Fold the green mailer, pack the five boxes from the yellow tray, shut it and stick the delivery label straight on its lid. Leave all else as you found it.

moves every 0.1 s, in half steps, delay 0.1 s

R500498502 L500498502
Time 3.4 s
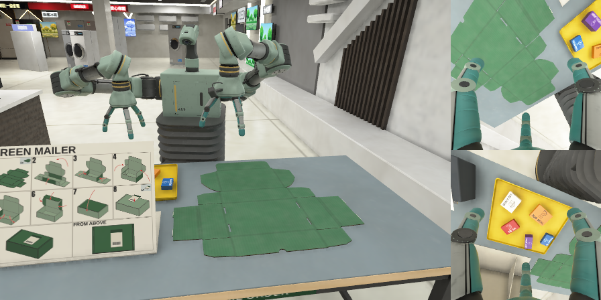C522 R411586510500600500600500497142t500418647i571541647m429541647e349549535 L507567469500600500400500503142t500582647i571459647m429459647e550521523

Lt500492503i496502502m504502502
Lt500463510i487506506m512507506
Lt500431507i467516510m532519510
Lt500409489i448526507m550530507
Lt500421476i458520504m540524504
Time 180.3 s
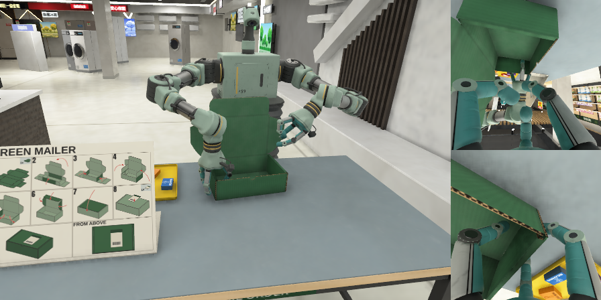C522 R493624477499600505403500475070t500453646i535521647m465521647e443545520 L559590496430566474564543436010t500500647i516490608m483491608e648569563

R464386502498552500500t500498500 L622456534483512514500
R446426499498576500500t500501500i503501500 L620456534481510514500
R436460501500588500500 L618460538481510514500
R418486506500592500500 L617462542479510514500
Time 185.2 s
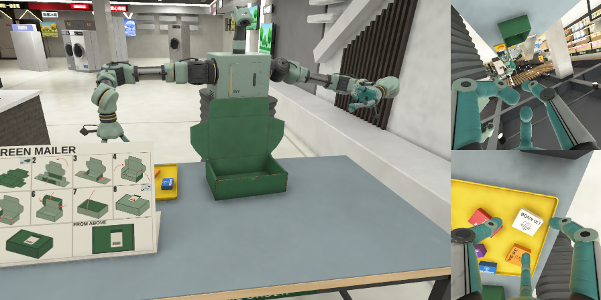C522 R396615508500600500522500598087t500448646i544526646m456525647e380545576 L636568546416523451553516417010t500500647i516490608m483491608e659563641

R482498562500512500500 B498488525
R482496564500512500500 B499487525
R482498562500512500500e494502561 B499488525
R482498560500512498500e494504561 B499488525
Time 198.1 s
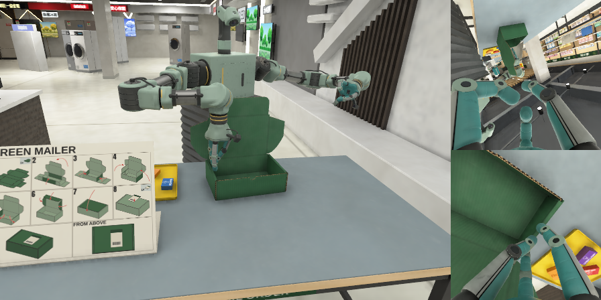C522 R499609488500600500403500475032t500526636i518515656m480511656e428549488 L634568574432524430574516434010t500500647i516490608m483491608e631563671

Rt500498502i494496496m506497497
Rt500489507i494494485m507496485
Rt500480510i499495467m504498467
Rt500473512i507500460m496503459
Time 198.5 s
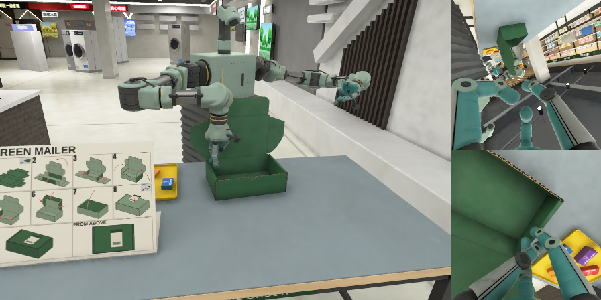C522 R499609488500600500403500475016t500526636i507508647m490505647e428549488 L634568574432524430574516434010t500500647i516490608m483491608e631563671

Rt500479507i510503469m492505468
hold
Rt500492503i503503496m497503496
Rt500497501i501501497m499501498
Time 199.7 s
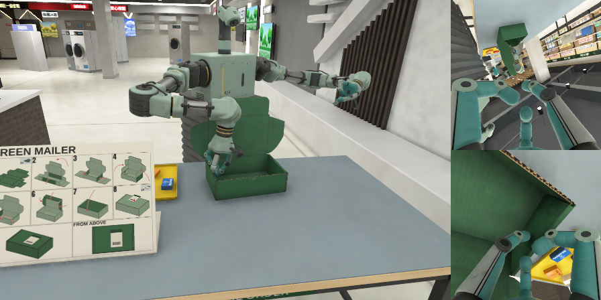C522 R497621487483599496405483475009t500500647i516509608m484509608e437553486 L634568574432523430574516434010t500500647i516490608m483491608e631563671

R494522501i500500501
R494522501
hold
Ri499500502
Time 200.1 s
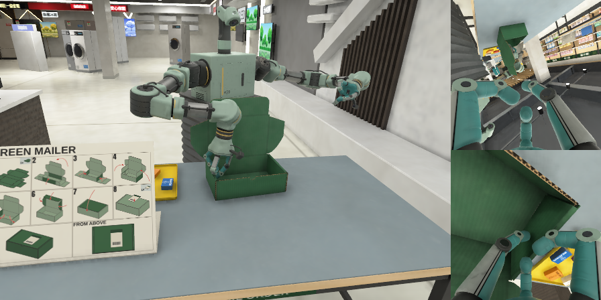C522 R497622487483598495405482476010t500500647i517510607m484510606e437554486 L634568575432523430574516434010t500500647i516490608m483491608e631563671

hold
Rm500499503
Ri499499503
R492520501500500504500
R492520501497500512500
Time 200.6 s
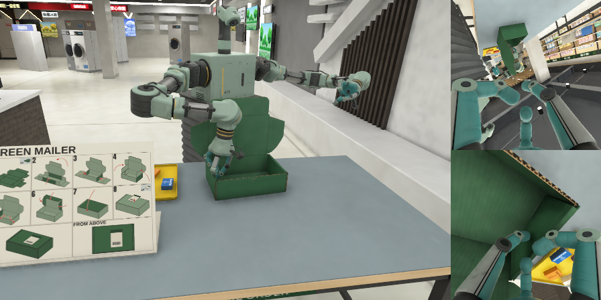C522 R497622487482598495405481476010t500500647i516510607m483510607e438554486 L634568575432523430574516434010t500500647i516490608m483491608e631563671

R490522501496500521500m501499504
R490520499494500525500
R488520499494500525500
R488522499494500525500i499499502
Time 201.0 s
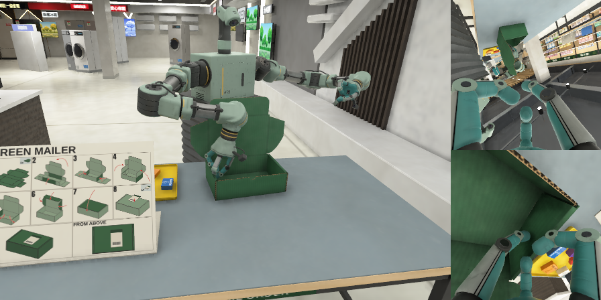C522 R496622487469595491408467477009t500500647i516510608m484510608e446552484 L635568575432523430574516434010t500500647i516490608m483491608e631563671

R488524499496500519500i499498502
R490528499m500498503
R490532499
R488534499i499497501m500497502
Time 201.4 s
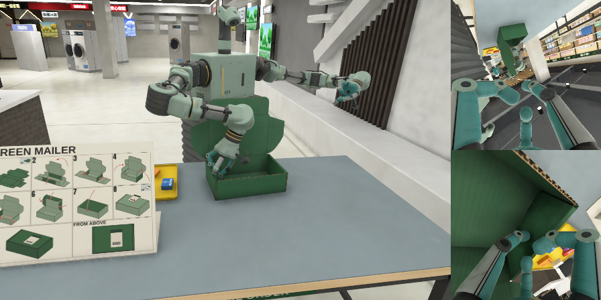C522 R496623487460591489411459478010t500500647i516511609m484511609e452551483 L634568575432523430574516434010t500500647i516490608m483491608e631563671

R488536499
R488536499i499496500m500495502
R488538499m501495502
Ri499495500m501494501
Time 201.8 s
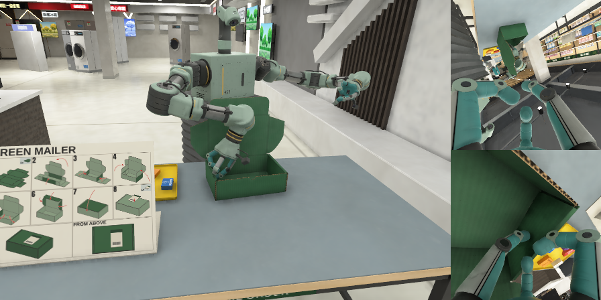C522 R496623487460591489412459478011t500500647i516511608m484512609e452551483 L634568575432523430574516434010t500500647i516490608m483491608e632563671

hold
R486536499i499494500m501493501
hold
Ri499493501m501492501
Ri499493501m501492501
hold
R488536499502498500500i499493501m501491501
R488536499501498506500i499493501
R486534499497498512500t500501499i499493501
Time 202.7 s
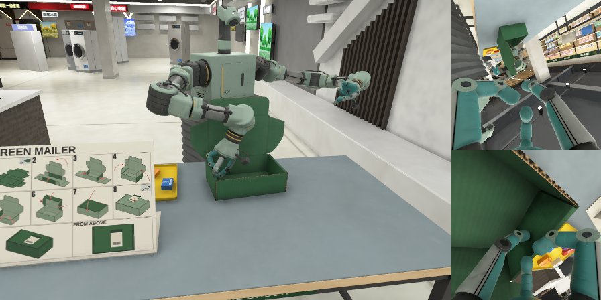C522 R496623487459590489412457478010t500499647i516510608m484510608e453551483 L634568575432523430574516434010t500500647i516490608m483491608e632563671

R486534499496498519500t500502499i499493501
R484534498496500519500m502491501
R484536498498500516500i499492500
R488524499497500510500i499499500m501500500
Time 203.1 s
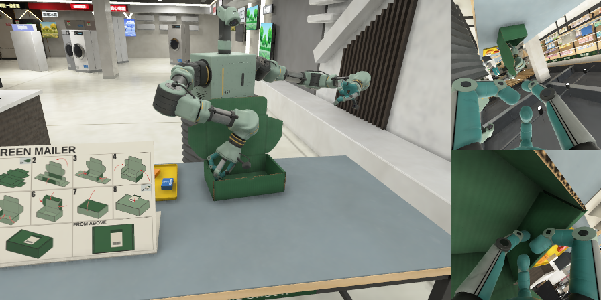C522 R494627486449585487418447479005t500500646i516504609m485503609e459552482 L635568574432524430574516434010t500500647i516490608m483491608e632563671

Ri501505499m499506499e518490498
R499500506m498507499
hold
Rt500499500i501502500
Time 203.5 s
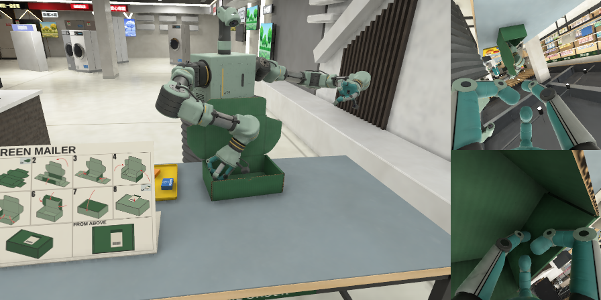C522 R494628487447584486419445479009t500501646i516508608m484509608e461551482 L634568575432523430574516434010t500500647i516490608m483491608e631563672

Ri500501500
hold
hold
hold
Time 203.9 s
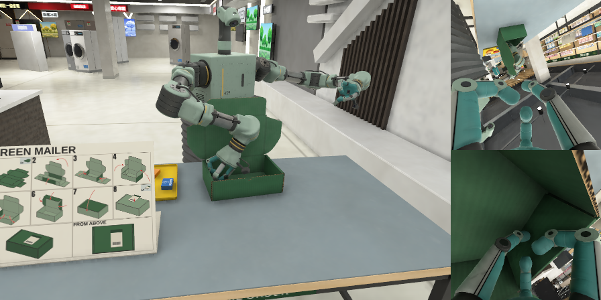C522 R494628486447584486419445479009t500500646i517509608m483509608e461551482 L634568574432523430574516434010t500500647i516490608m483491608e631563671

R506448501501502494500
R510400499502504484500
R499370490506510463500
R472378479510514445500
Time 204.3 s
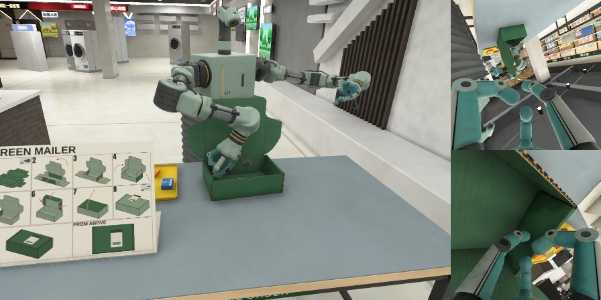C522 R496616486454588488414453480009t500500646i517509608m483509608e455544482 L635568574432523430574516434010t500500647i516490608m483491608e631563671

R430410463512516438500
R392444451512514440500
R368472443511512449500
R366488445507510455500
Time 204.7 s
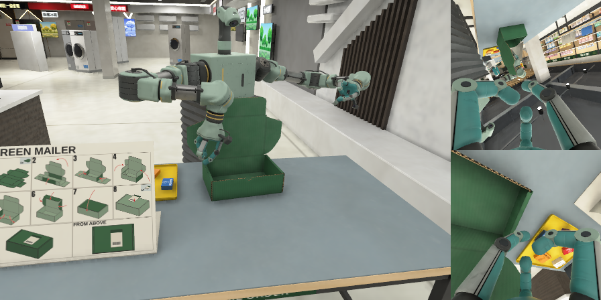C522 R482604479487599498402487486009t500500646i517509608m483509608e420542492 L634568575432523430574516434010t500500647i516490608m483491608e631563671

R404494462505508469500
R450496481
hold
R498498500
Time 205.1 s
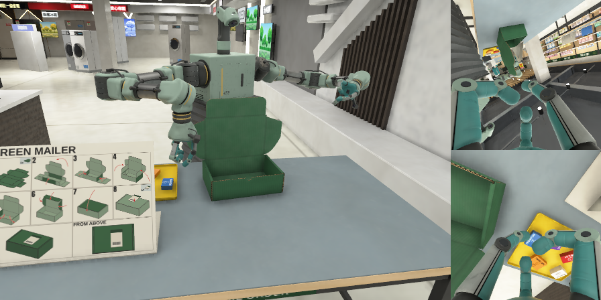C522 R470604474501600500401501489009t500500646i517509608m483509608e405544502 L634568574433524430574516434010t500500647i516490608m483491608e631563671

hold
hold
Rt500496502i501501504m499501504
Rt500476507i508505521m492505521
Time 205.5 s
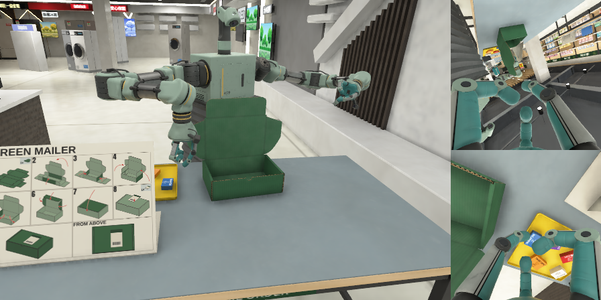C522 R470604474500600500401500489010t500499647i517510609m483509609e405544502 L634568574432524430574516434010t500500647i516490608m483491608e632563671

Rt500453508i529517537m471517537
Rt500435501i543525533m457525533
Rt500443494i546526517m455526517
Rt500463492
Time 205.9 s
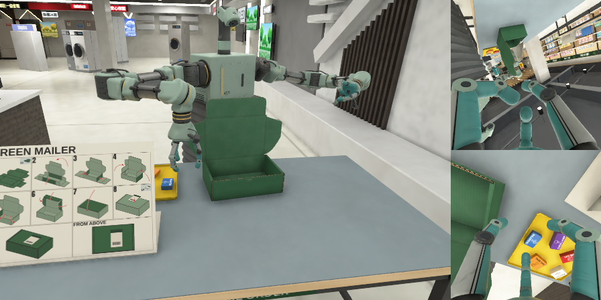C522 R470604474500600500401500489115t500435652i557533648m443533648e405544502 L634568574432524430574516434010t500500647i516490608m483491608e631563671

Rm486508499
Rm495503499
Rt500498499i501501500
R478504520500504500500t500508500i493496500m507496500
R439516556500514500500t500513500i490494500m510494500
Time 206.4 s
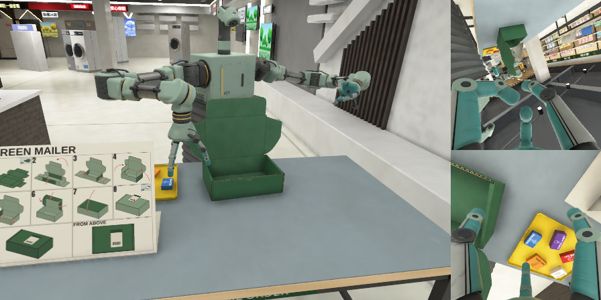C522 R470604474500600500401500489142t500419647i571541647m429541647e404544502 L634568574432524430574516434010t500500647i516490608m483491608e631563671

R400528589500522500500i490495500m509495500
R380532609500526500500t500508499i491495499m508495499
R377534613500526500500t500505499i491495499m509495499
R379534613500526500500t500505500i491494500m509495500e404500644 Le501502494
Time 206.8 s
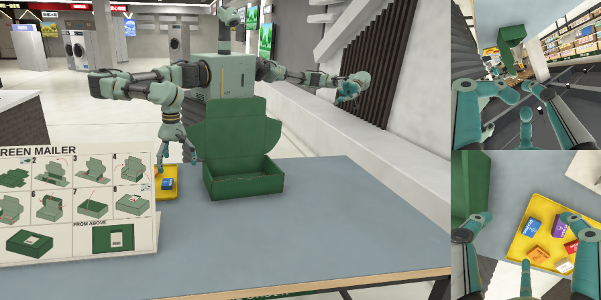C522 R454608488500600500400500501118t500433647i557533647m442533647e387545520 L634568574432524430574516434010t500500647i516490608m483491608e631563671

R379534611500526500500t500506500i496497500m504498500e416500659
R379534611500526500500t500507500i495497500m504497500e427500672
R401528593500520500500t500503500i499500500m501500500e449496646
R440516558t500504501i487493500m513493500e473496589
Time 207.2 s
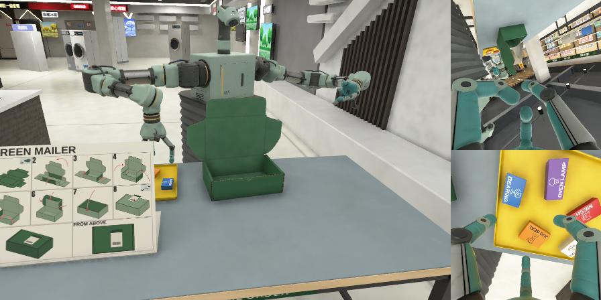C522 R433615507500600499401501517102t500440647i550529646m449529647e374545549 L634568574432523430574516434010t500500647i516490608m483491608e632563671

Rt500499500i499499500m502499500
R494500505t500503500
hold
hold
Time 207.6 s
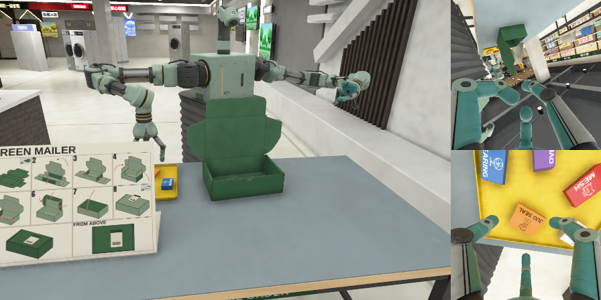C522 R428616512500600500402500520096t500442647i547527647m452528647e373544553 L634568574432523430574516434010t500500647i516490608m483491608e632564671

R498536502t500503500i496498500m504498500
R500572502500502500500t500511500i489494500m510494500
R500588500m510494500e509522471
R500574498t500509500i489494500m510494500e509522473
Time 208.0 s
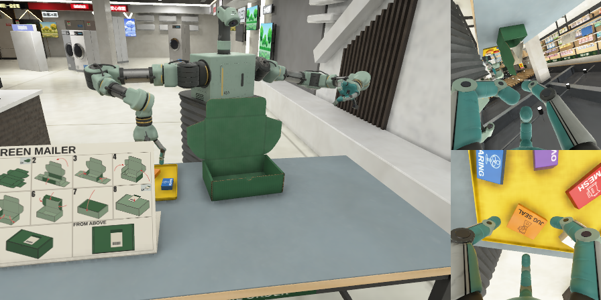C522 R428624512500600500402500520083t500450647i542524647m457525647e373546551 L634568575432524430574516434010t500500647i516490608m483491608e632563671

R500548500500500500500t500510500i496498500m504497500e503516486
R498528502t500505500i496498500m504497500
R498512502t500505500i501501500m500501500
Rt500503499i493496499m507497499
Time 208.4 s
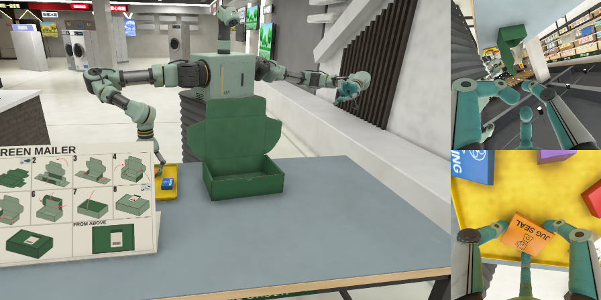C522 R428632512500600500402500520068t500459647i537521647m463521647e374548549 L634568574432524430574516434010t500500647i516490608m483491608e632563671

Rt500508498i486493497m514493497
Rt500512497i480489495m519489495
hold
R498496500i482491495m518491495
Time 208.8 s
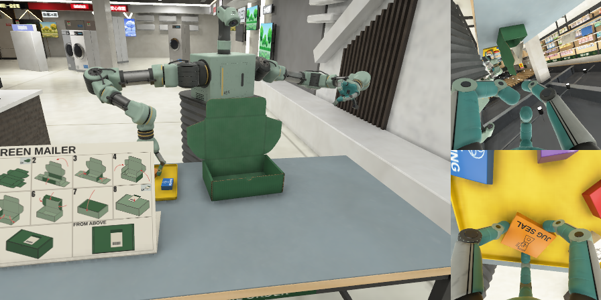C522 R428632512500600500402500520062t500462646i535519646m464519646e374548548 L634568575432523430574516434010t500500647i516490608m483491608e632564671

R500462500t500505499i485494497m516495497
R503422494500502498500t500502499i488496498m512500498
R523396468500516500500t500500499i491498499m510502499e506490479
R546396435500532500500t500498500i493499499m507503499
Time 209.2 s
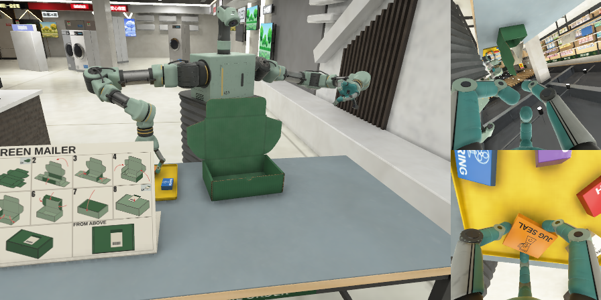C522 R429625511500600500402500521061t500464646i535519646m465518646e374546549 L634568574432524430574516434010t500500647i516490608m483491608e632563671

R572418400500548500500t500497501
R591440382500558500500t500501500i491497498m507497499
R611460382500564500500t500505499i488495497m511494498
R626470393500566500500t500507498i486494496m513493497
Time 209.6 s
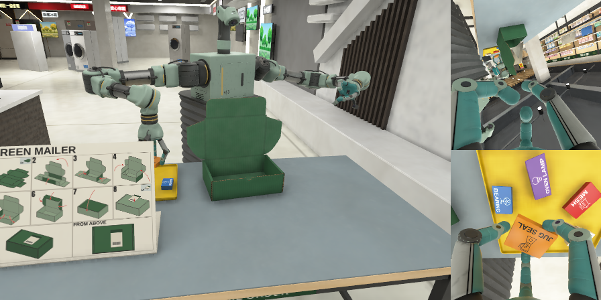C522 R441612494500600500412500547063t500462646i536519646m464519646e383546527 L634568574432524430574516434010t500500647i516490608m483491608e632563671

R614478418500556500500t500505499i488495497m512495497
R574486454500536500500t500503500i489496498m511497498
Rt500501500i491497499m509498499
R504496500498504498500i492498499
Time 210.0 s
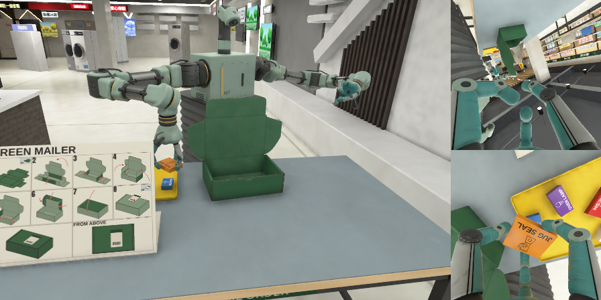C522 R458608481499600501430499571061t500463646i535518646m464518646e395545511 L634568574432524430574516434010t500500647i516490608m483491608e631563671

Rt500501500i493499499m507499499
Rt500500499
Rt500499500i494499499m506500499
R514496499500504500500t500502499i491498498m509498498
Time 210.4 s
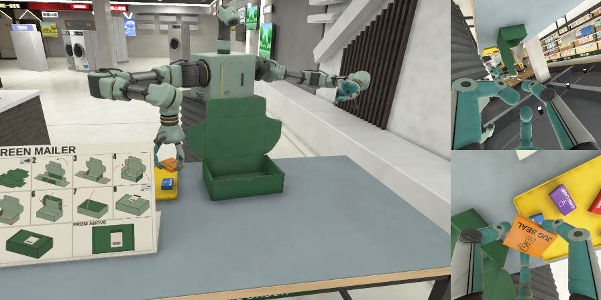C522 R458608481500600500430500572062t500462646i535518646m464518646e395545511 L634568575433524430574516434010t500500647i516490608m483491608e631563671

R559490490500520500500t500507498i485495496m515495496
R607484487500534500500t500510498i483492495m517493495
R639482498500544500500t500508498i483492495
R648486517500544500500m517493496
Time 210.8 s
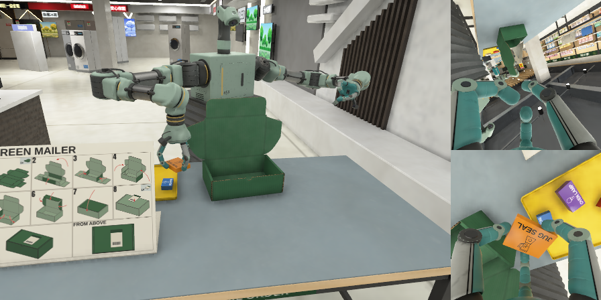C522 R470607479500600500440500580060t500464645i535517646m465518646e406544501 L634568574433524430574516434010t500500647i516490608m483491608e631563671

R647492539500544500500
R642498554500542500500i482493496
R639506560500540498500 L496496504
R624520556500536498500e628518453
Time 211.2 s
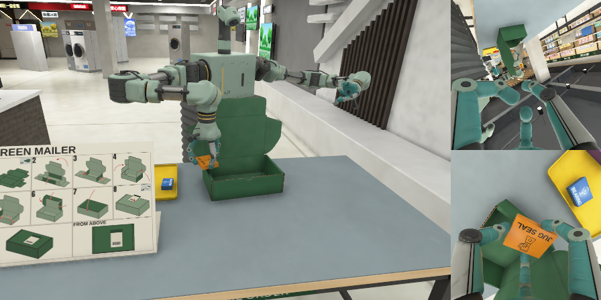C522 R495606485499600500462500593060t500464645i535517646m465518646e428545489 L634568574432524430574516434010t500500647i516490608m483491608e631563671

R586554539500524498500
R544586522500514500500
R513606507
R500606502
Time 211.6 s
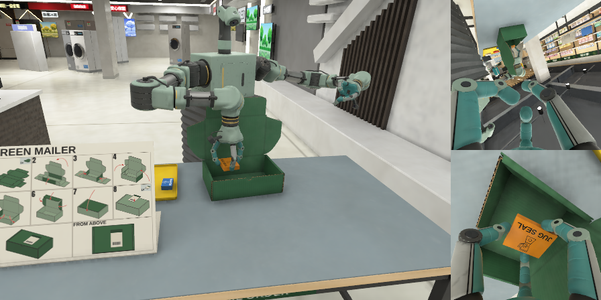C522 R510616491499600500475500597060t500464645i535517646m465518646e440551485 L635568575432523430574516434010t500500647i516490608m483491608e631563671

R496590500
R496568502
R498540502
hold
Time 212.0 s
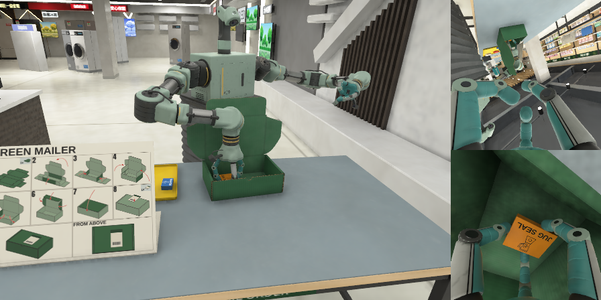C522 R509631491499600500476500597060t500464645i535517646m465518646e441559486 L634568575432524430574516434010t500500647i516490608m483491608e631563672

Ri482494495m517494496
hold
hold
R498498500
hold
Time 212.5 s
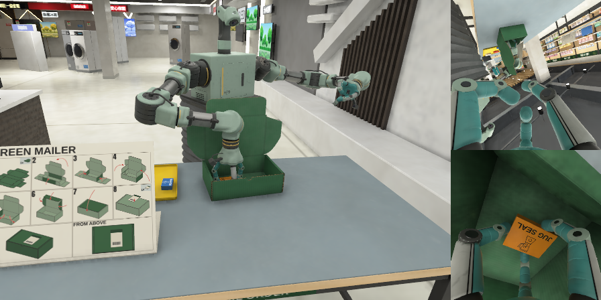C522 R509632491500600500475500597060t500464645i535517646m465518646e441559486 L634568575432523430574516434010t500500647i516490608m483491608e631563671

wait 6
Rt500506499i484495496m515495497
Rt500503500i493498499m507498499
Rt500499500i501500500m499500500
Rt500498500i502501500m498501500
Rt500497500i502501500m498501500
Rt500496500i503502500m497502500
Rt500491501i507505500m493506500
Rt500491501i507507500m493507500
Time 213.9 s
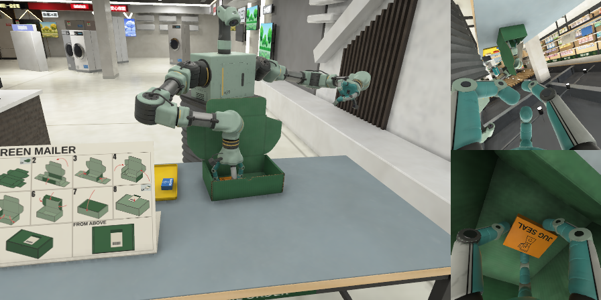C522 R510632491500600500475500597068t500460645i538519646m461519646e441559486 L634568575432523430574516434010t500500647i516490608m483491608e631563671

Rt500493501i507507500m493507500
Ri504505500m495505500
Rt500498500i500501500m497504500
Ri498499500
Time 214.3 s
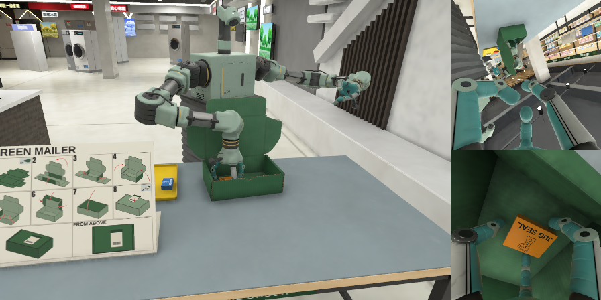C522 R509632491500600500475500597087t500452647i545526647m454527646e441559486 L634568575432523430574516434010t500500647i516490608m483491608e631563671

Rm500501500
R498492500
R498482500i498499500m501499500
R498438500i499499500m503498500
R496390500m503497500
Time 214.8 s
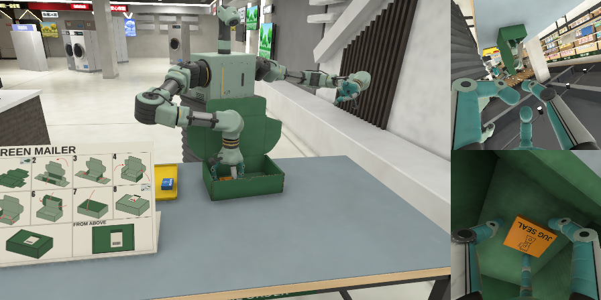C522 R509631491500600500475500597085t500451646i543525647m454528646e440557485 L634568575432523430574516434010t500500647i516490608m483491608e631563671

R475364490500504498500
R443370478500510500500
R403410458502518500500m501499500
R372450443502524500500
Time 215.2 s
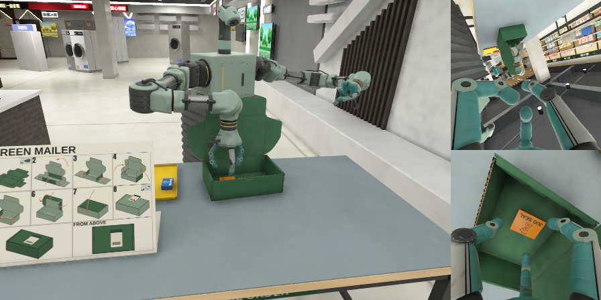C522 R504610489500600499479501598083t500451646i543525647m456525646e431546487 L634568575432523430574516434010t500500647i516490608m483491608e631563672

R352482433502528500500
R344492431500530500500
R340498446500532502500
R338502466500534502500
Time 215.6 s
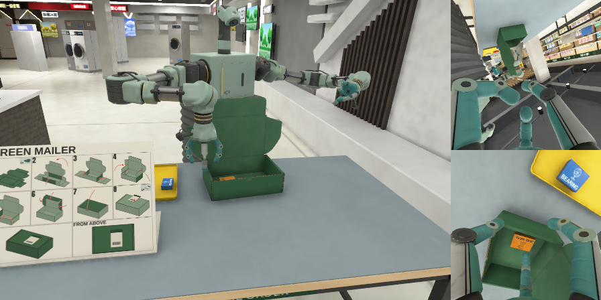C522 R480606478501600500495500600083t500451646i543525647m457525646e409545499 L634568574432524430574516434010t500500647i516490608m483491608e631563671

R334508491500536502500
R334512511498536500500
R333516521498536500500
R334520527500536500500e411498618 Le502500496
